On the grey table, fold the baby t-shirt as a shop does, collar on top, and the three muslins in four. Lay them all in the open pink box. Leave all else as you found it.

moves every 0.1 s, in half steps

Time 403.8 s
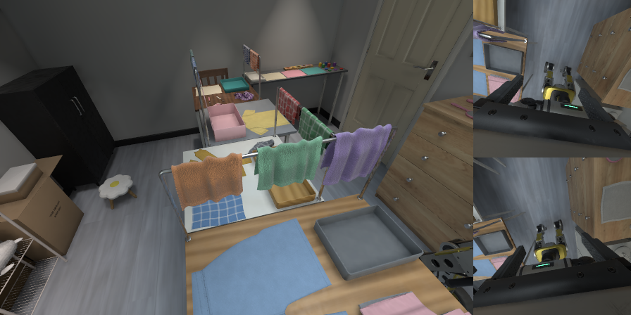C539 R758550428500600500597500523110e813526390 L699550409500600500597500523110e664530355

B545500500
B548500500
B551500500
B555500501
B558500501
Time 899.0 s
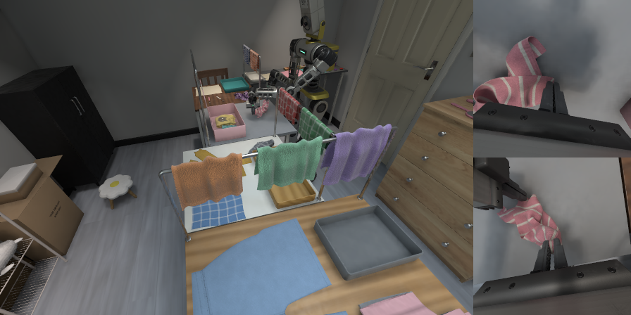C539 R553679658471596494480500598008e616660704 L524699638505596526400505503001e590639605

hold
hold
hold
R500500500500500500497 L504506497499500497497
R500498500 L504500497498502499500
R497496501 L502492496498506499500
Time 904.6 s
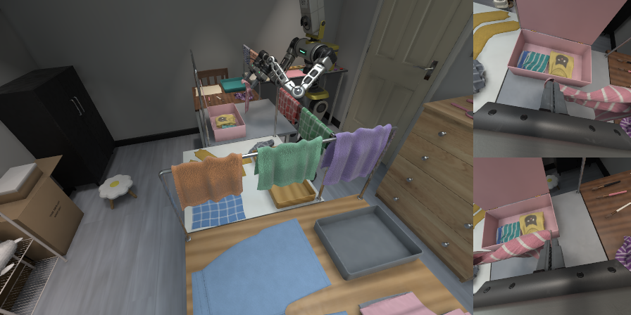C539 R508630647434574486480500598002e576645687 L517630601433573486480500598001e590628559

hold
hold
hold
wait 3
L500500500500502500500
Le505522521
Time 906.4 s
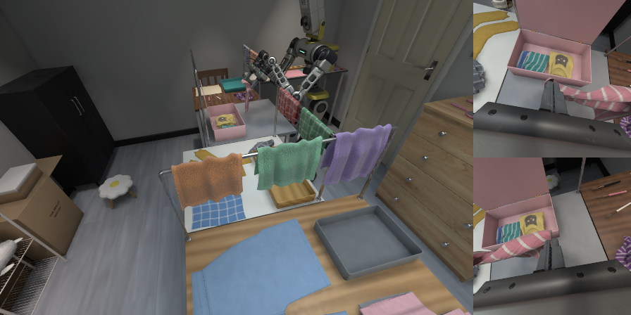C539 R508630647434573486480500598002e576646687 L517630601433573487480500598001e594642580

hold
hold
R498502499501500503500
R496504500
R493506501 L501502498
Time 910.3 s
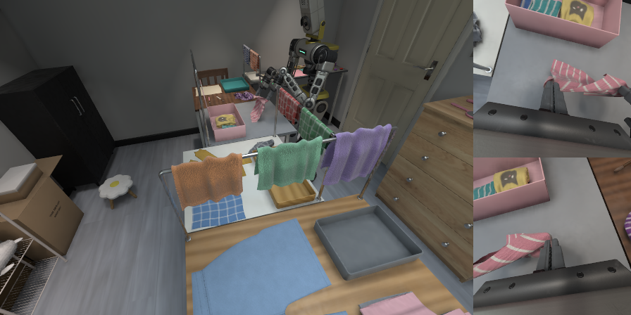C539 R530666653443581488479500598002e606659703 L548655607451586490480499598001e619656580

R487502503501502503500 L489502495
R484504501500502504500 L485504495497500501500
R478506500499502506500 L479506494
R473508500501502507500 L472508493498500504500
R469510500501502507500 L468510493
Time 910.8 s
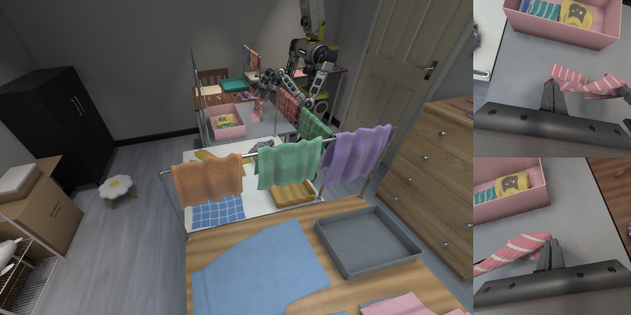C539 R526667652440579488480500598002e605659703 L543657606449586490480500598001e618655580

R467512499500502509500 L468512493498498504500
R467514499500502509500 L467514494
R468514497500500509500 L469516495
R468514497498500508500 L470516494
R469516500499502506500 L471518494
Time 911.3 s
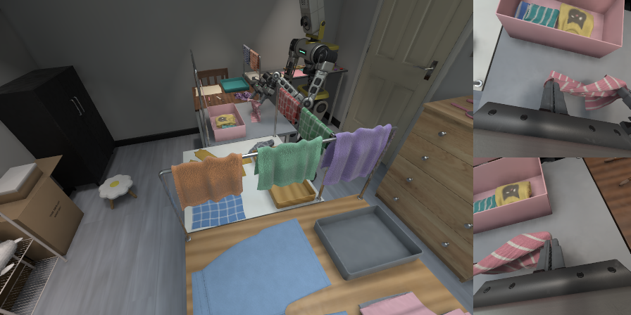C539 R517671651434574486480500598002e603658703 L535661605448585489479500598001e615654580

R467520499499502506500 L471518494
R466520496500500509500 L471520494
R466522496501500507500 L471522494
R466524496499502506500 L473522495
R470524498499502506500 L475524496
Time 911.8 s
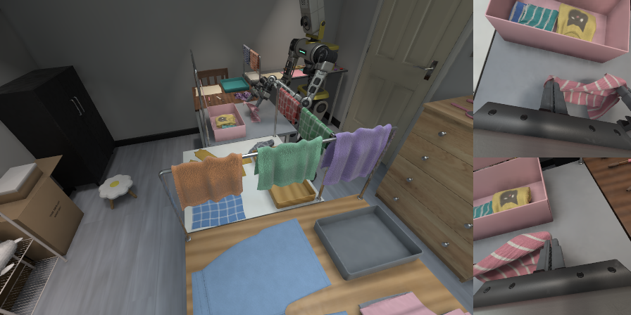C539 R509677649430570486480500598002e600658702 L527667604448585489479500598001e613653581

R476526499500500504500 L479526498
R482528500 L481528497
R488530501 L484530496
R493532501 L487532498
R497536501 L489536499
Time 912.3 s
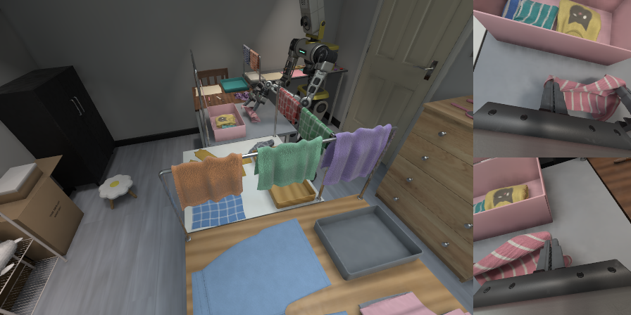C539 R505685649428568485480500598002e599658702 L522675604448585489479500598001e612653581

R499536502 L494534499
R504532502 L498528499
R512526504 L504520502
R518522505501502498500 L508516502
R520516505502502496500 L509512500
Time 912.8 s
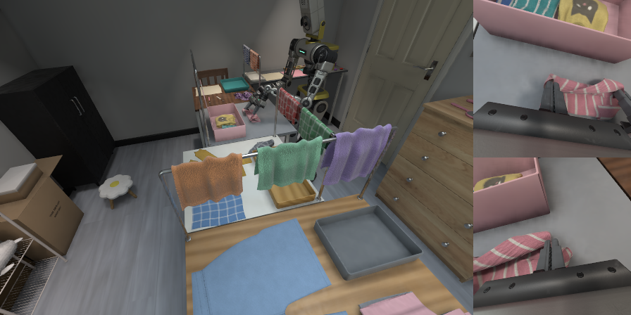C539 R507694649429569486480500598002e602658702 L522682604448585489479500598001e614654582

R519510503502500496500 L509508500e507500490
R514508503 L506504501
R510504503501500498500
R504502502 L503500499
Re495500506
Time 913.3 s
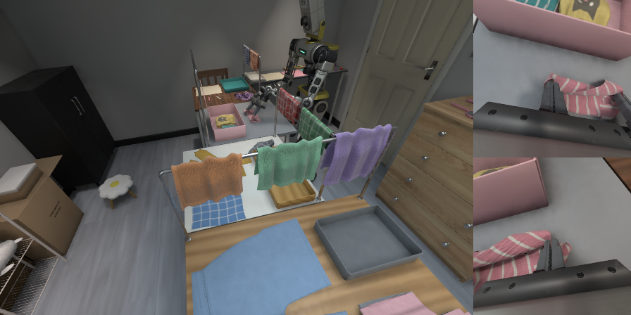C539 R510695650430570486480499598002e604659703 L523684604448585489479500598001e615654581

hold
hold
hold
R499502502500500500524
hold
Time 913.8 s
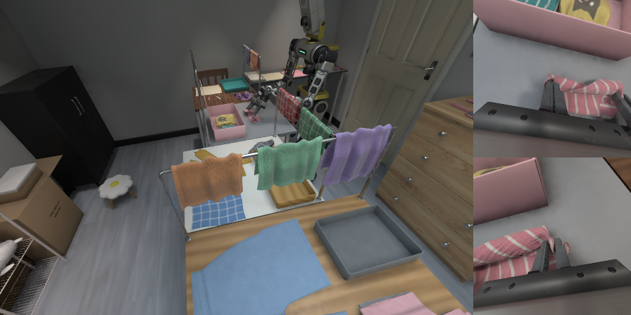C539 R510696650430570486480499598026e604659704 L523684604448585489479500598001e616654581

R500500500
hold
hold
L499500502
hold
hold
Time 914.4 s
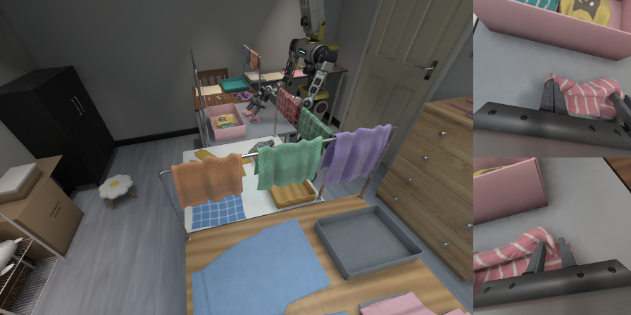C539 R510695650430570486480499598026e604659704 L523684604448585489479500598001e615654581

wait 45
R504496502
R510490503501500498500
R518484505500500496500
R521478506501500494500
R517474506502500492500
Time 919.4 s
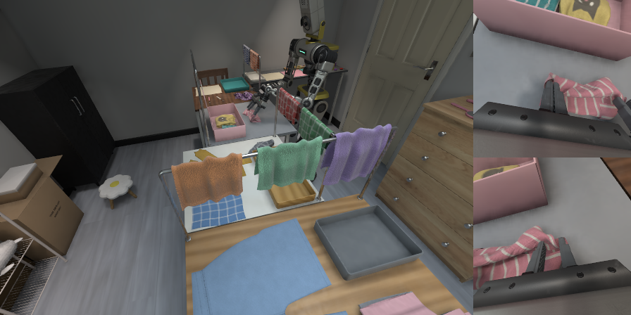C539 R514692651432572487480499598026e605659705 L523684604448585489479500598001e615654581

R510470503503498490500
R501466498502494487500
R497466496504488484500
R494470495505484482500
R492478494504482484500
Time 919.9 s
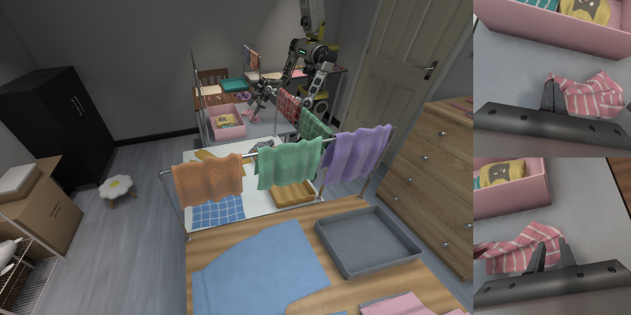C539 R514683650443581484472500596026e598657705 L523684604448585489479500598001e615654581

R490488493505484485500
R488496492505484485500
R486500488505484487500
R483500489506484488500
R479500487506482488500
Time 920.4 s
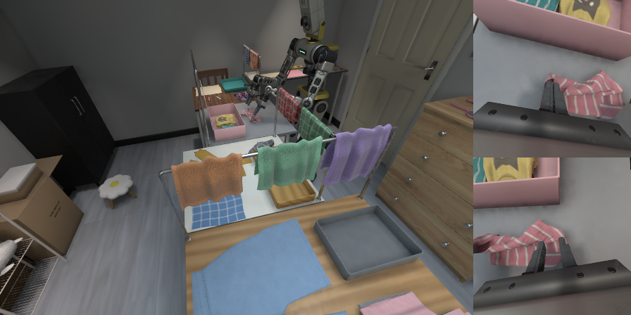C539 R511682648458588481457499590026e587654702 L523684604448585489479500598001e615654581

R478500486505482489500
R478500486505486491500
R481500488504488493500
R488500492503492495500
R494500495502496496500
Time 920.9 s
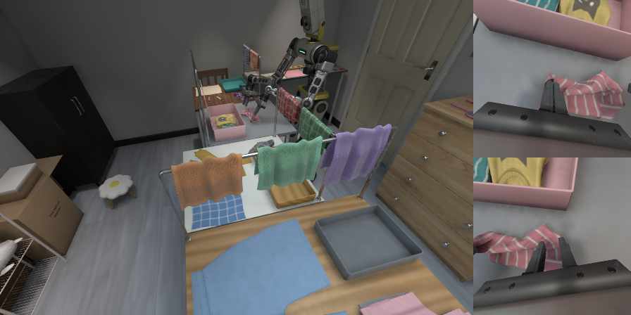C539 R505682645468592480446499584026e578649699 L523684604448585489479500598001e615654581

R497500496
hold
hold
R497500501498498504500
R496502500497496505500
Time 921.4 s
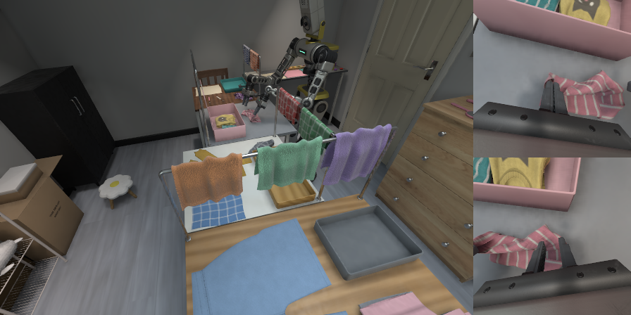C539 R505682644468592479445499583026e578649699 L523684604448585489479500598001e615654581

R494504499495494506500
R491506495490490511500
R488512496489488512500
R487516495487490512500
R486518493488490510500
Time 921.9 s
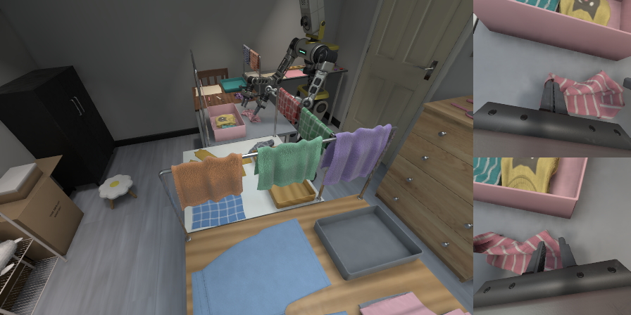C539 R502684643462587468438501578026e580650702 L523684604448585489479500598001e615654581

R487520491488490510500
R487522491488492510500
R485524490488494510500
R481528488488494510500
R482532486489494508500
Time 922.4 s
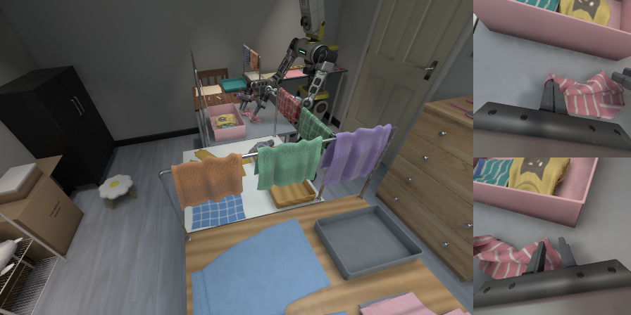C539 R498691640457579456432503573026e582651704 L523684604448585489479500598001e615654581

R489532490494496504500
R496530496497498501500
R499522497
R501514498
R500508500
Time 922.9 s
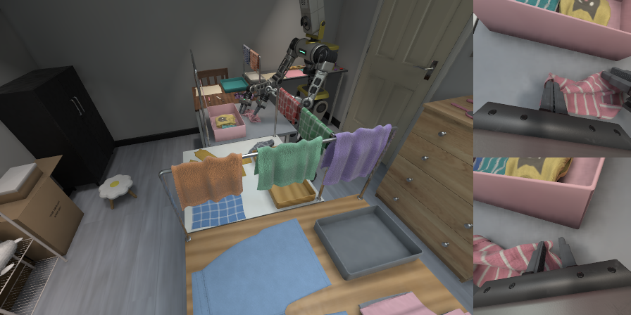C539 R496698639457577453430505571026e582651702 L523684604448585489479500598001e615654581

hold
R502500501500500500500
hold
hold
hold
R500504500500500500497
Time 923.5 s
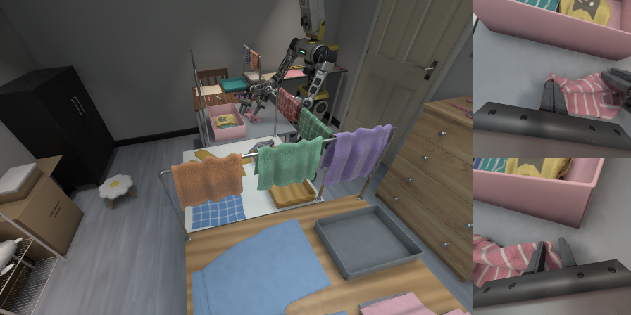C539 R496698639456576452430505571026e582651703 L523684604448585489479500598001e615654581

R501506498
hold
R504506497500500500497
hold
R504506497501500498497
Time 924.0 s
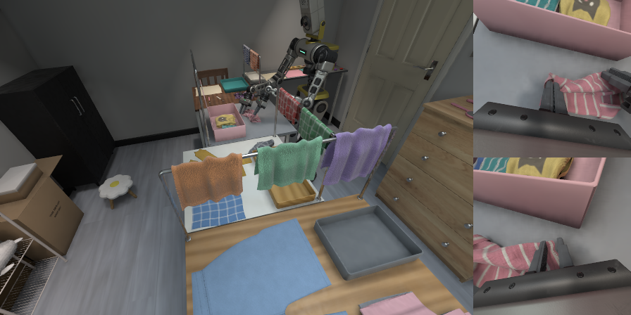C539 R497698639456576452430505571017e582651702 L523684604448585489479500598001e615654581

hold
R504506497501500498497
hold
R504508497502500501497
hold
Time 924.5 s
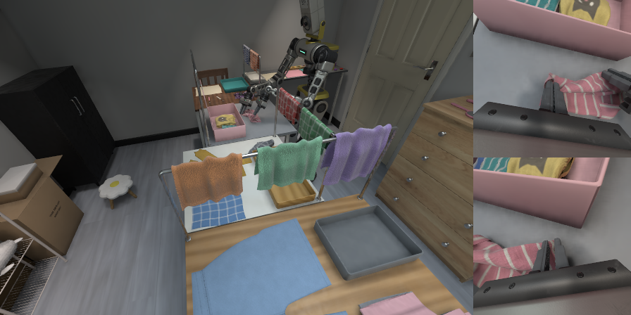C539 R497698638455576452430504572011e582651702 L523684604448585489479500598001e615654581

R504508500501500498497
hold
R502508501501500498497
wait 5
R502506501
R503502504501502498500 L498498499
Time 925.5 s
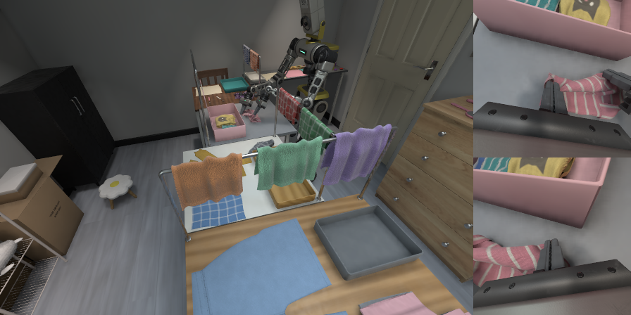C539 R497698638456576452430505572002e583651702 L523684604448585489479500598001e615654581

R503492504503504499500 L499494497499500502500
R502482505502506501500 L499492497
R502472505501508503500 L500490496
R501466507502508501500 L496484494
R501460507502510501500 L496480496501500503500
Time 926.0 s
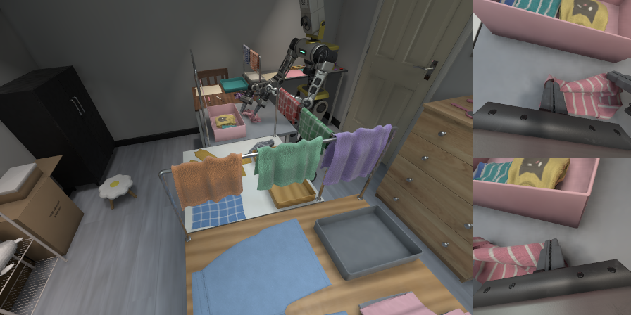C539 R498691640452576457435503576002e585652703 L523680603447584489479500598001e615654580

R503456508502512501500 L496478496
R504454509502512501500 L496476496499500502500
R503454508502512501500 L494472495498500504500
R503454508502514501500 L492468494
R504454509502514501500 L492466494499500502500
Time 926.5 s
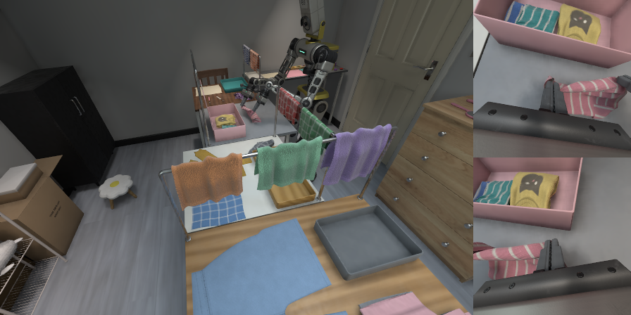C539 R499679642447577463444501583002e586653702 L521674602445583488479500598001e613653579

R504454509502514501500 L491464495498502504500
R504454509502514501500 L489462495500500504500
R503454508502512501500 L490462493500500504500
R503454508502512501500 L491462495
R504454509502512501500 L490460497498500504500
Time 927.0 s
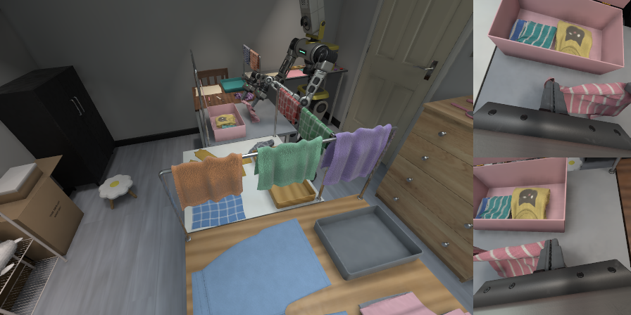C539 R500667644443577471455500589002e585652700 L519663600442581488480500598001e608651579

R505454507500512500500 L490462497498500504500
R504454506499512502500 L491460495498500504500
R502454505501512503500 L492460498500500504500
R504454504502512501500 L492460498500500504500
R504454504500510500500 L492460498498500504500
